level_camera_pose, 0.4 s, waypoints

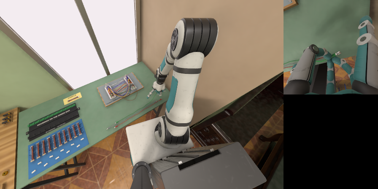R 145 758 489, 1 100 -1, 77 -1 -64, 4, tips 0 -10 132, 103 -33 137, 7 9 133, -6 7 133, -104 -34 136. Base. Camera 832, 0 85 52, 100 0 0
R536690372501600499577499436004t500500500i500500500m500500500r500500500l500500500 B500500500

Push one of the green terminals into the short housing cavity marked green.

R516686375485599500598515490000t500506496i491503506m496494495r505495496l509503505
